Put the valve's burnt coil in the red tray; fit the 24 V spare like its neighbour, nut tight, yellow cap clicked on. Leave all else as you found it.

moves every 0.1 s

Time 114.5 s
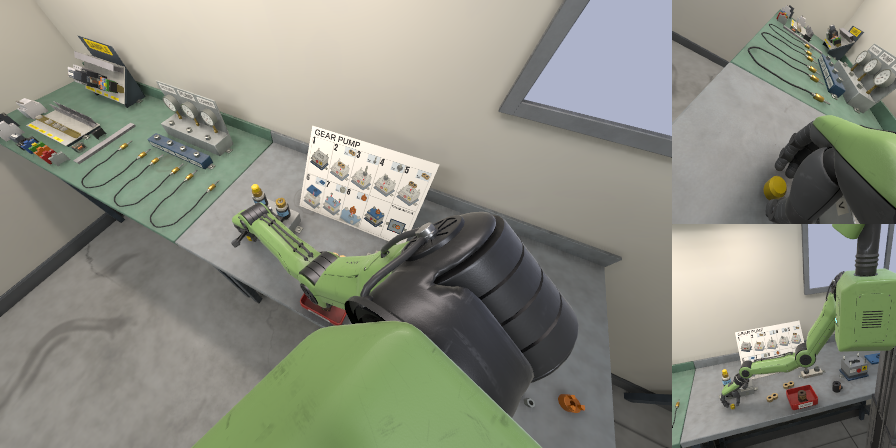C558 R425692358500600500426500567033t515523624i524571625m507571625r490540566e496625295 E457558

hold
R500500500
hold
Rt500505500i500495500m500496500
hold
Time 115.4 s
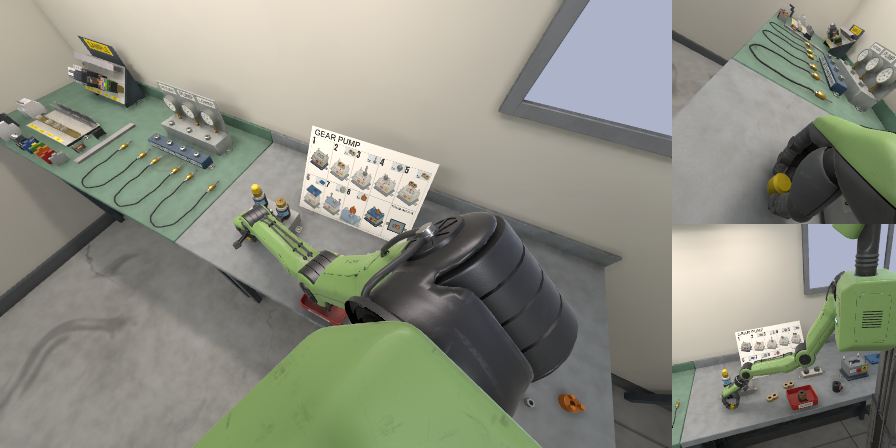C558 R425693358500600500426500567020t515529625i524564626m507564625r490540566e496625295 E457558

Rt500499500i499499500m500495500
Rt500506498i499497499m499498499
Rt501516495i499493497m499496497r500501498
Rt502523492i499490496m499493496r500500497
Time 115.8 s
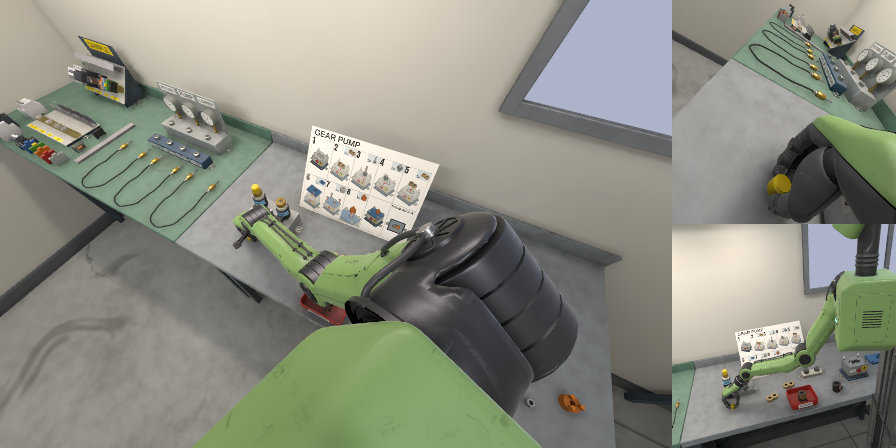C558 R425693358500600500426500567017t515530624i524562626m506562625r490540566e496625295 E457558

R500498500t502517495i499491497m500494497r500500497
R500490500r500500497
R500480500m500493497r500500497
R503467501t503517495r500500497
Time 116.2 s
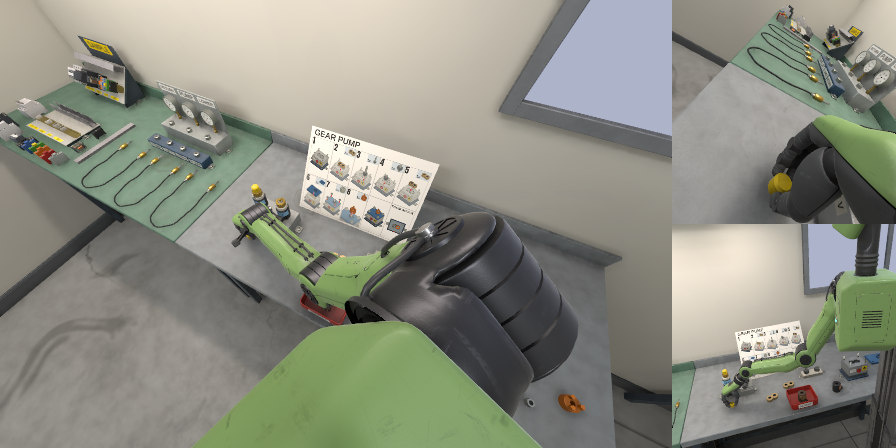C558 R425689358500600500426500567016t514531624i525561625m506562625r490540562e497626294 E457558

R507458502500501500500i498490497r500500497
R513452506500504500500t503519494m499492497r500501497
R519451509499506500500t503521493i497488496m499491496r500501497
R525454512499508500500t503522493
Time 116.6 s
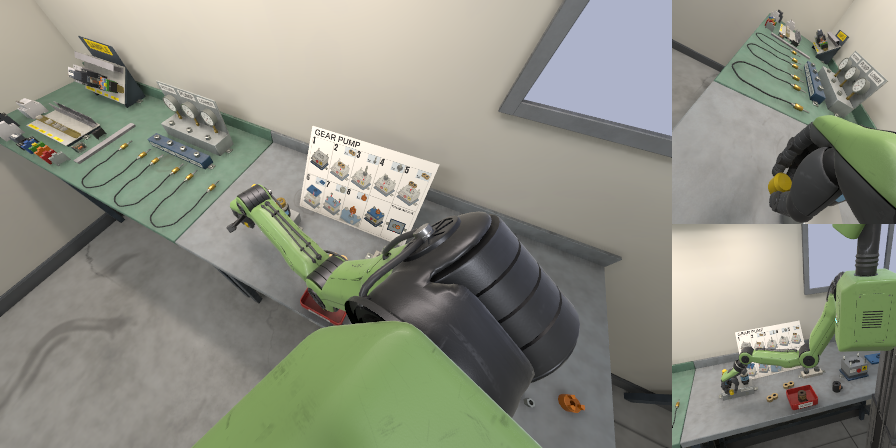C558 R430671361500600500429500570015t515532624i524562626m506562625r490541558e501628293 E457558

R529458513500510500500m500490496r500501498
R534462516500512500500
R537466517500514499500r499501499
R539474518500515499500
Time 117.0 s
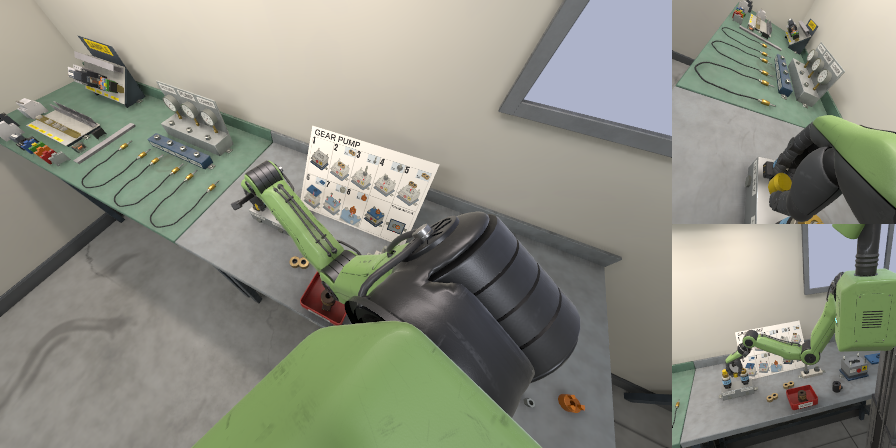C558 R443655367499600500441499581015t515532624i524562626m506562625r490542556e508629298 E457558

R538482518500515499500
R529494514500512499500
R519502509500508500500
R509505504
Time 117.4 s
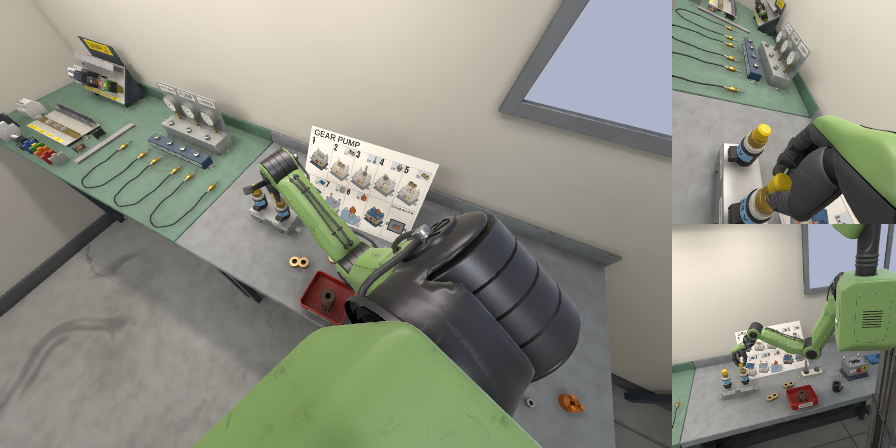C558 R455651372500600500456500590015t515532624i524562626m506562625r489542556e516628302 E457558

hold
hold
hold
R500504500
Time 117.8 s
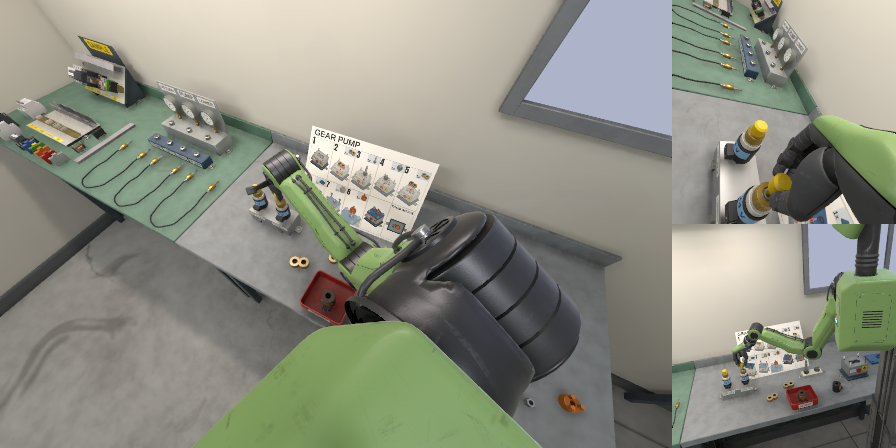C558 R456652373500600500457500590015t515532624i524562626m506562625r489542556e517629302 E457558

R500509500
R500512500500499500500
R499511500t502516495i499490497m500493497r500501500
R499507500t500506498i500497499m500498499r500501500
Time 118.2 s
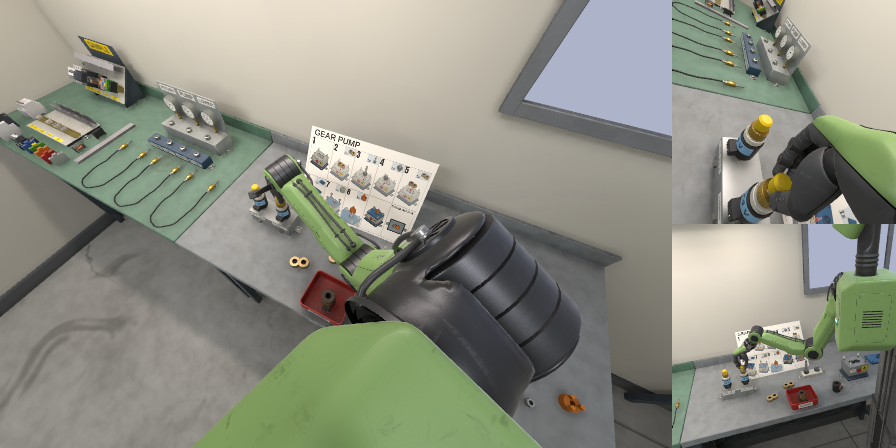C558 R456656373500600500456500590015t515531624i524562626m506562625r489543556e517629301 E457558

R500504500t500499500i500501500m500501500r500499500
Rt500498500i499503500m500502500r500499500
Rt500497500i499503500m500503500
Rt500496500i500504500m500504500
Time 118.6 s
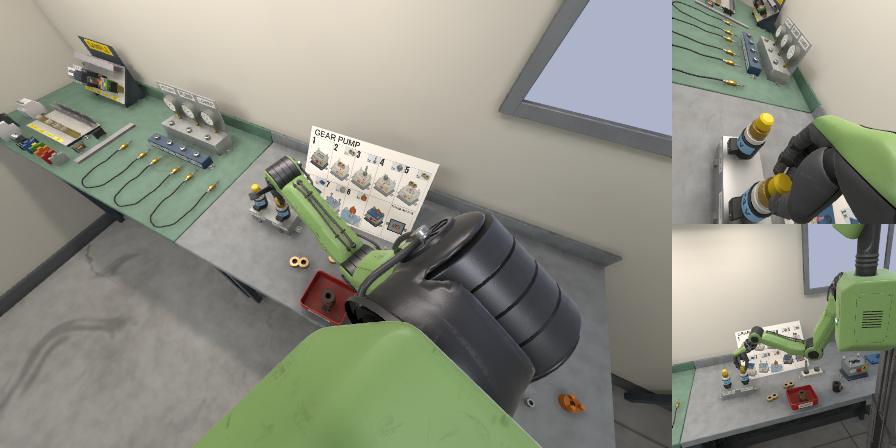C558 R456657373500600500456500590022t514528624i523565626m506565625r489542556e517629301 E457558

R500498500t501495500i500506500m500506500r500499504
R500492500i500504500m500504500r501499505
R500485500t501506500i500494500m500496501r501498510
R500485500500501500500t500506500i500494500m500496501
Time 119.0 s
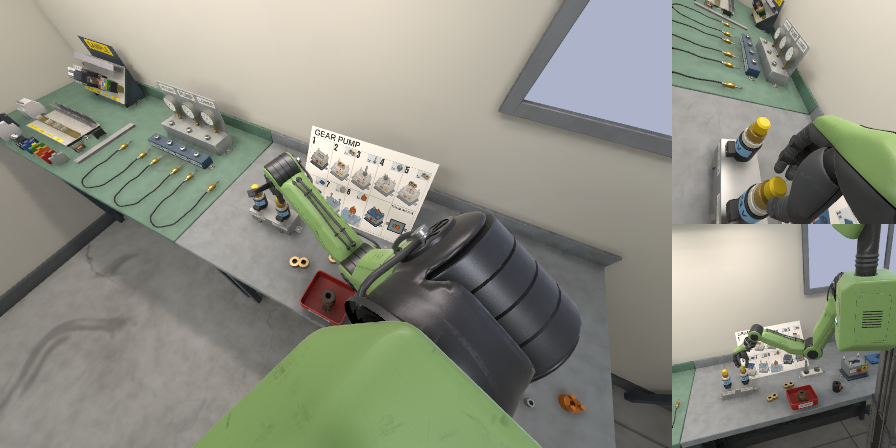C558 R456653373500600501456499590024t515527624i524566626m506567626r490540564e517629302 E457558

R500488499t500506500i500494500m500495500
R500494499t500504500i500493500m500494500
Rt500504500
Rt500504500i500493500m500494500
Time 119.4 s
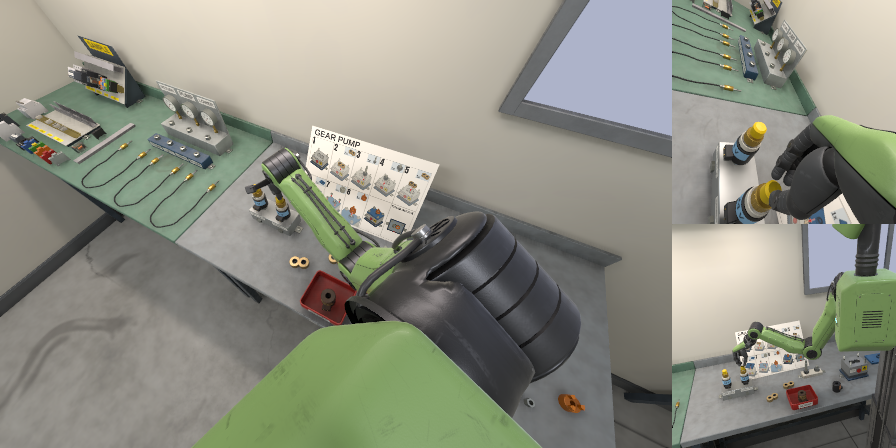C558 R456651373500600500457500590011t515533624i524558626m506560626r490540566e517628302 E457558

Rt500504500i500493499m500494499
Rt500504500i500493499m500494499
Rt500505500m500495500
R500501500t500505500m500496500
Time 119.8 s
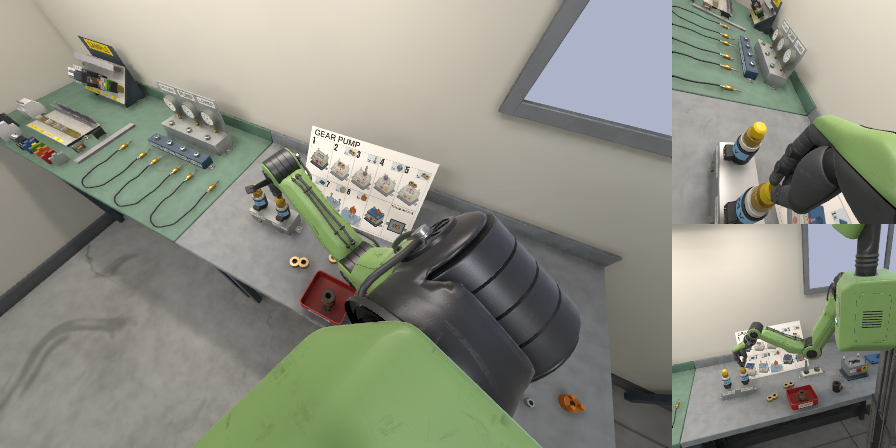C558 R456651373500600500457500590000t515538625i524551625m506553625r490540566e517628302 E457558

R500503500t500505500m500496500
R500505500t500502499m500499499
R500506500t500508497i499496499m500496498r500501498
R500506500t501516493i498492497m499493496r500500497
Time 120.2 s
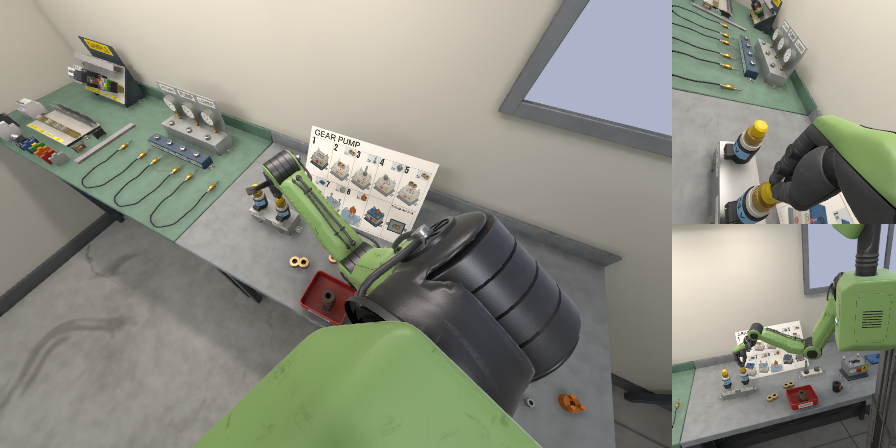C558 R456652373499600501456499590000t515541624i524550625m506550624r490540565e517629302 E457558

R500508499t502518493i497491497m499492496r500500497
R500510499499499499500t501511496i498494498m500496498r500500497
R501512500t501511496i498495498m500496498r500500497
R501514500t502512496m500495498r500500497
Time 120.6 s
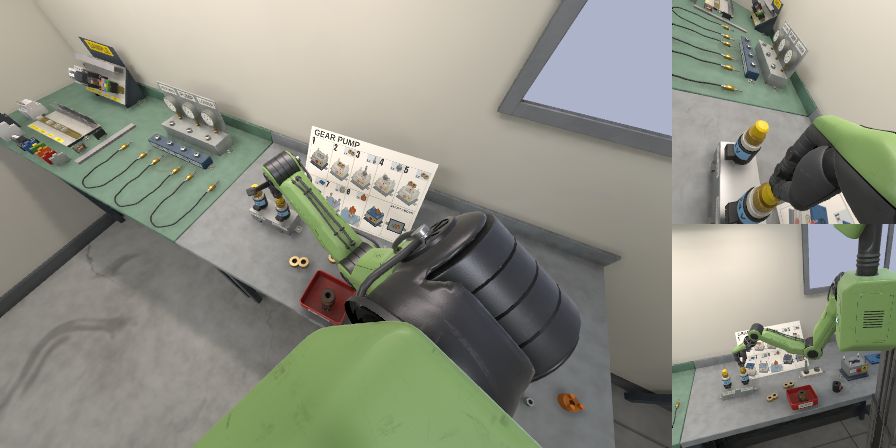C558 R455653374499600501456498590000t514542623i523548625m506549624r490540561e516629303 E457558

R501516500t502514495i498494498r500501497
R501518500t502515494i498494497m499494497
R498502503500500500500t503516494i498493497
Rt503517493m499493496r500501498
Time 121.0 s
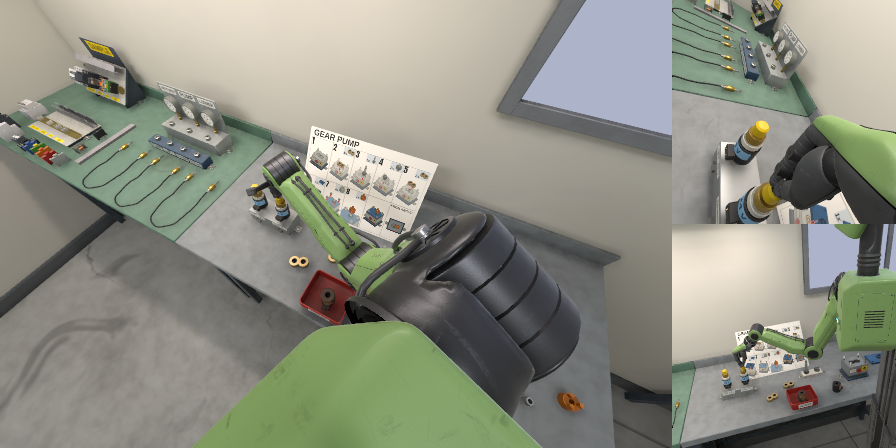C558 R455652374499600501456498590000t514543623i523549625m505549624r490541559e516629303 E457558

Rt503517493i498491496
Rt503518492m500492496
Rt503519492r499501499
R501502500t503519492
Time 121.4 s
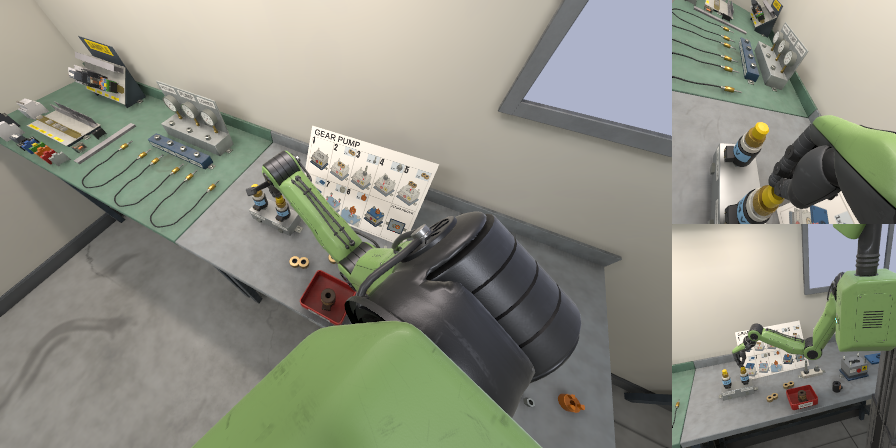C558 R455652374499600502456498590000t515545623i524549625m505549624r490543557e516629302 E457558

R501500500t503517492r500501499
R502493498502499501500t501504497i499501499m500502499r500499502
R504482495505499502500t500483501i500517501m501520501r500499505
R506466491508498504500t500469501i501528501m501525501r500497507
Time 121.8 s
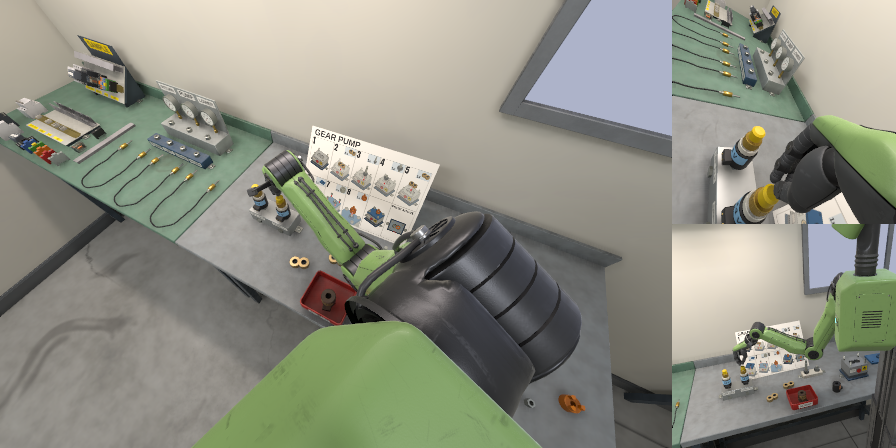C558 R456648372497600506455493589006t515538623i524558626m506560625r490542560e518629301 E457558

R507456486509498504500t500470502i501525501m501526502r500498507
R511455477509497505500i499516499m500515500
R515461470509497504500m500507500
R515472470507497504500
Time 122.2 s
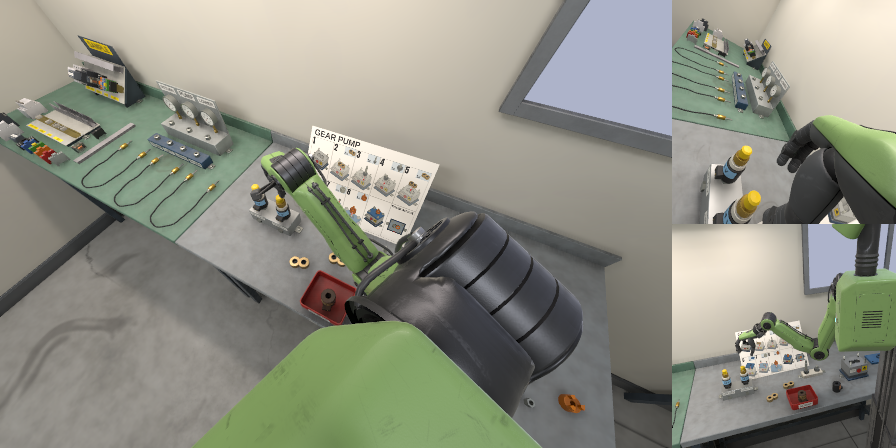C558 R461630363489598519452479585051t515514624i524579625m506580625r490540566e525631298 E457558

R511481476506497503500
R505491487
hold
R499500501500500500500
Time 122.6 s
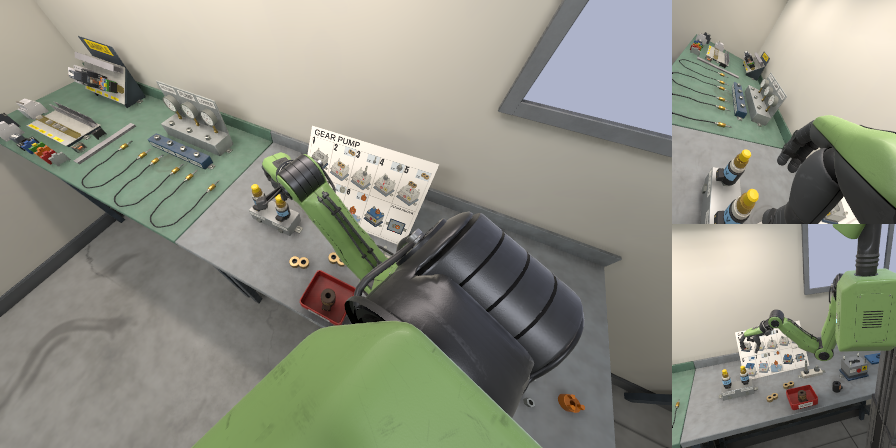C558 R463627359487597522451474583052t515513624i524580625m506580626r490540566e528633295 E457558

R499501501
hold
R500500499
hold
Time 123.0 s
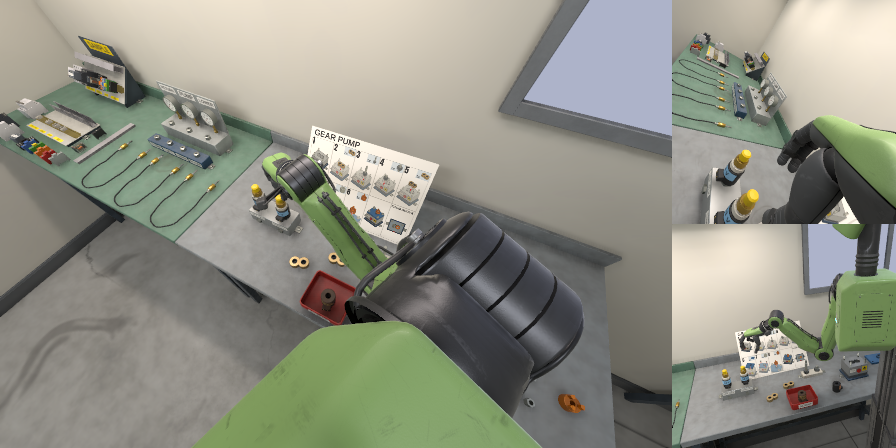C558 R463627359487597522451474583052t515513624i524580625m506580626r490540566e528633295 E457558

hold
hold
hold
hold
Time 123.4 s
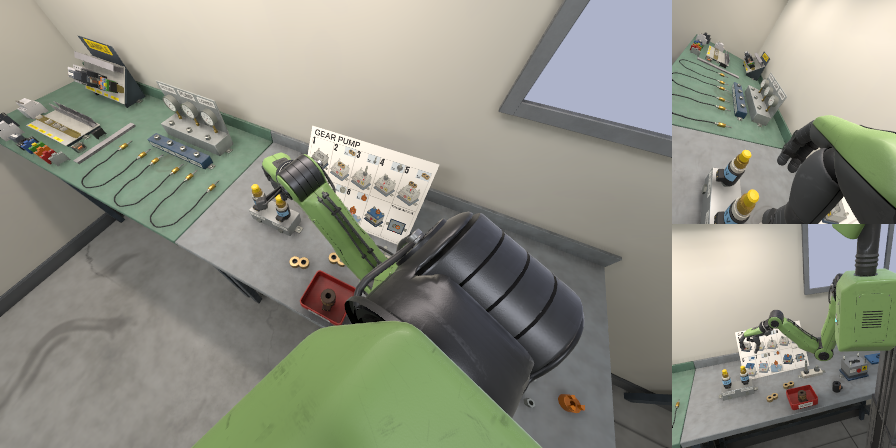C558 R463627359487597522451474583052t515513624i524580625m506580626r490540566e528633294 E457558

hold
hold
hold
hold
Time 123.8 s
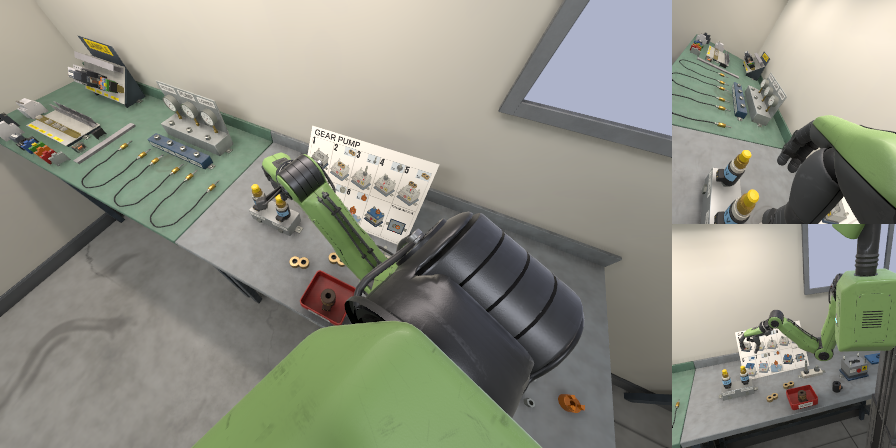C558 R463627359487597522451474583052t515513624i524580625m506580626r490540566e528633294 E457558

hold
hold
hold
hold
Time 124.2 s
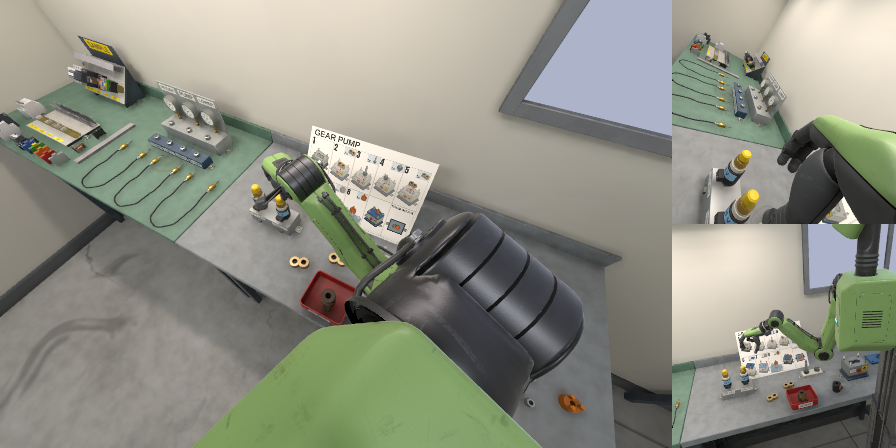C558 R463627359487597522451474583052t515513624i524580625m506580626r490540566e528633294 E457558

done
